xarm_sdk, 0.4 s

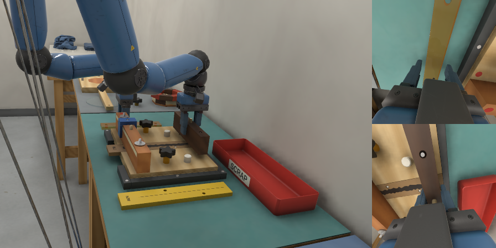R 506 -28 954, 0 -1 -100, 98 -22 0, 34. L 399 266 901, 0 0 -100, -22 -98 0, 60. Base. Camera -86 -839 1326, 55 77 -33, 83 -55 10
right.set_servo_cartesian([506.1, -28.3, 953.6, 180.0, 0.3, 77.5])
right.set_gripper_position(309)
left.set_servo_cartesian([399.1, 266.3, 901.2, -180.0, 0.1, -12.8])
left.set_gripper_position(546)
base.move(0.0, 0.0, 0.0)

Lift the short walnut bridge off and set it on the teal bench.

right.set_servo_cartesian([501.0, -36.5, 1026.6, 179.8, 0.3, 75.7])
right.set_gripper_position(191)
left.set_servo_cartesian([388.6, 235.4, 983.4, -179.9, 0.0, -19.6])
base.move(0.1, 0.0, 0.0)
